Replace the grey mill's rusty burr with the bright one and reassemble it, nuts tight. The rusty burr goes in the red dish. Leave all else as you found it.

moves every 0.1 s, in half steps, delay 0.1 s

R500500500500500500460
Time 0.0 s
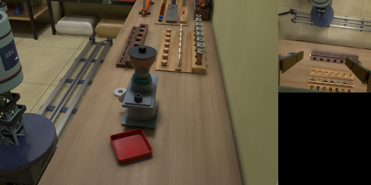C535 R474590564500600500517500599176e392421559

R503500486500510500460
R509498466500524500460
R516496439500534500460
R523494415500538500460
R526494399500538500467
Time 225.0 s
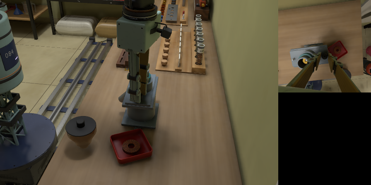C535 R504622424500600500460500409034e427468480

R500500500500430500500
R500500500500414500500
R500500500500414500500
R500500500500416500500
R500500500500414500500
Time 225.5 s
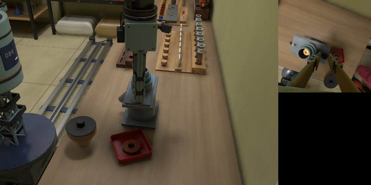C535 R504622424500600500513500401034e427468480

R500500500500414500500
R500500500500414500500
R500500500500416500500
R500500500500416500500
R500500500502416500500
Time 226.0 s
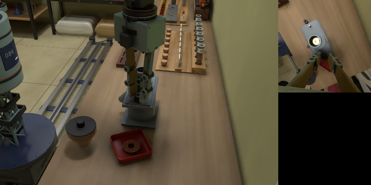C535 R504622424500600499579500438034e426468480

R500500500502414500500
R500500500500414500500
R500500500500416500500
R500500500500416500500
R500500500500416500500
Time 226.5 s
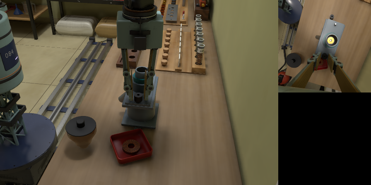C535 R504622425500600500599500510034e426468480

R500500502500414500500
R500500500500414500500
R500500500500414500500
R500500500500416500500
R500500500500416500500
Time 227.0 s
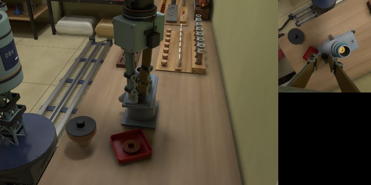C535 R504622424500600500564500577034e426468480

R500500500500416500500
R500500500500416500500
R500500500500414500500
R500500500500414500500
R500500500500416500500
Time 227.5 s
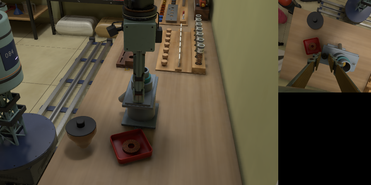C535 R504622425500600500493500600034e426468480

R500500500500416500500
R500500500500414500500
R500500500500414500500
R500500500500416500500
R500500500500416500500
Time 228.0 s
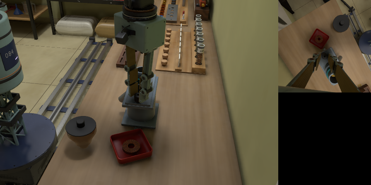C535 R504622425500600500425500566034e426468480

R500500500500414500500
R500500500500414500500
R500500500500416500500
R500500500500416500500
R500500500500416500500
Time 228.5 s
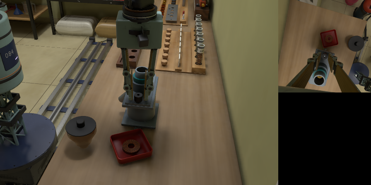C535 R504622425500600500400500495034e427468480

R500500500500414500500
R500500500500420500466
R500500500500450500500
R500502500
R500502500500498500500
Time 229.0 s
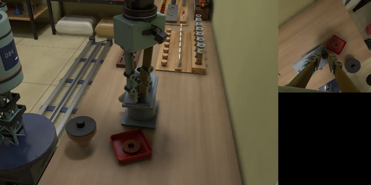C535 R504622425500600500425500434026e427468480

hold
hold
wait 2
R500502500500534500500
R500502500500568500500
R500502500500586500500
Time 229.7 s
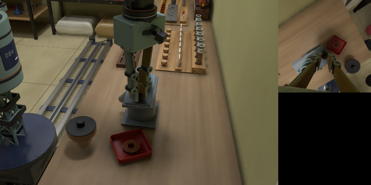C535 R504622425500600500421500439024e427468480

R500502500500586500500
R500502500500586500500
R500502500500586500500
R500502500500586500500
R500502500500584500500
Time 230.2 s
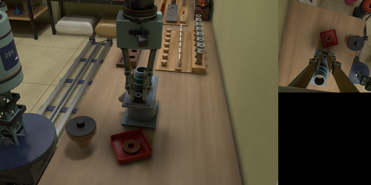C535 R504622425500600500401500512024e427468480

R500502500500584500500
R500502500500584500500
R500502500500586500500
R500502500500586500500
R500502500500586500500
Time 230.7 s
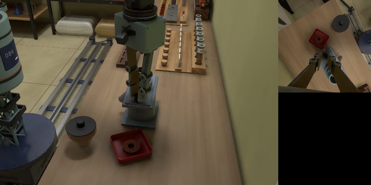C535 R504622424500600500437500577024e427468480

R500502500500584500500
R500502500498586500500
R500502500498586500500
R500502500500584500500
R500500500500584500500
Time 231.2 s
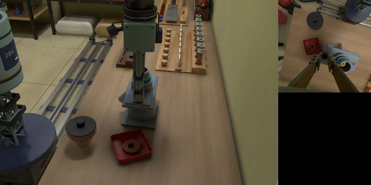C535 R504622424500600500509500600024e427468480

R500500500500586500500
R500500500500586500500
R500500500500584500500
R500500500500584500500
R500500500500586500500
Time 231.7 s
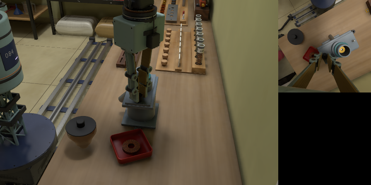C535 R504622424500600500576500565024e426468480

R500500500500586500500
R500500500500586500500
R500500500500584500500
R500500500500584500500
R500500500500586500500
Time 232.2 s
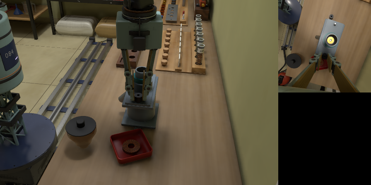C535 R504622424500600500600500494024e426468480

R500500500500586502500
R500500500500584502500
R500500500500584500500
R500500500500586500500
R500500500500586500500
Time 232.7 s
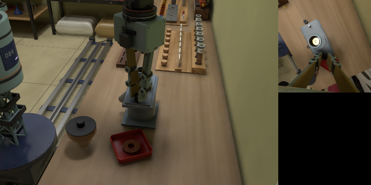C535 R504622424500600500568500426024e426468480

R500500500500584500500
R500500500500584500500
R500500500500586500500
R500500500500586500500
R500500500500580500510
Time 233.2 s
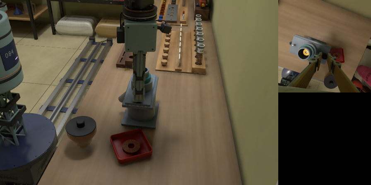C535 R504622424500600500497500400024e427468480

R500500500500550500509
R500500500500520500500
hold
hold
hold
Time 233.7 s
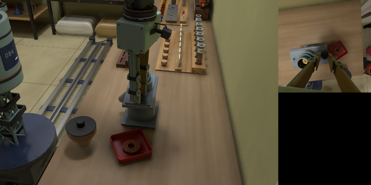C535 R504622424500600500459500409034e427468480

R500500500500464500500
R500500500500430500500
R500500500500414500500
R500500500500414500500
R500500500500416500500
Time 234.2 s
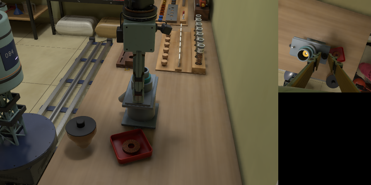C535 R504622424500600500506500400034e427468480

R500500500500416500500
R500500500500414500500
R500500500500414500500
R500500500500416500500
R500500500500416500500
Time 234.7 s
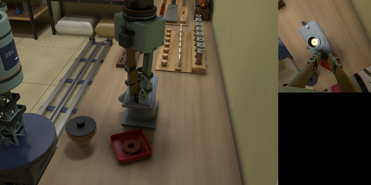C535 R504622424500600500574500432034e427468480

R500500500500416500500
R500500500500414500500
R500500500500414500500
R500500500500416500500
R500500500500416500500
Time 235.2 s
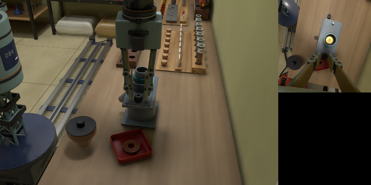C535 R504622425500600500600500503034e426468480

R500500500500416500500
R500500500500416502500
R500500500500414502500
R500500500500414500500
R500500500500414500500
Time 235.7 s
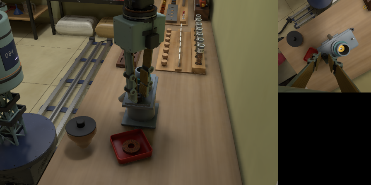C535 R504622425500600500570500572034e427468480

R500500500500416500500
R502500500500416500500
R500500500500416500500
R500500500500414500500
R500500500500414500500
